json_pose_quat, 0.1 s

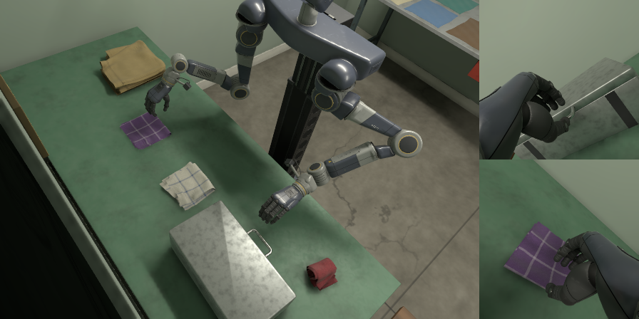R 438 -351 893, 5 0 -100, 100 -1 5, 38, tips 15 20 124, 21 73 125, 4 73 125, -13 73 122, -28 75 110. L 436 336 967, 64 -2 -77, -77 2 -64, 20, tips 16 -31 123, 21 -66 125, 4 -67 125, -13 -67 122, -27 -69 109. Base. Camera 941 638 2041, -44 -40 -80, -76 64 10
{"right": {"position": [0.438, -0.351, 0.893], "rotation": [0.017, 0.709, 0.705, 0.019], "gripper": 0.038, "thumb": [0.015, 0.020, 0.124], "index": [0.021, 0.073, 0.125], "middle": [0.004, 0.073, 0.125], "ring": [-0.013, 0.073, 0.122], "little": [-0.028, 0.075, 0.110]}, "left": {"position": [0.436, 0.336, 0.967], "rotation": [0.237, -0.655, 0.675, -0.242], "gripper": 0.020, "thumb": [0.016, -0.031, 0.123], "index": [0.021, -0.066, 0.125], "middle": [0.004, -0.067, 0.125], "ring": [-0.013, -0.067, 0.122], "little": [-0.027, -0.069, 0.109]}, "base": [0.000, 0.000, 0.000]}

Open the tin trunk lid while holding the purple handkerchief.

{"right": {"position": [0.438, -0.352, 0.893], "rotation": [0.018, 0.709, 0.704, 0.019], "thumb": [0.015, 0.021, 0.124], "ring": [-0.013, 0.074, 0.122]}, "left": {"position": [0.447, 0.365, 0.953], "rotation": [0.271, -0.639, 0.662, -0.283], "gripper": 0.021, "thumb": [0.016, -0.028, 0.124], "index": [0.021, -0.067, 0.125], "middle": [0.004, -0.068, 0.125], "ring": [-0.013, -0.065, 0.122], "little": [-0.027, -0.068, 0.109]}}
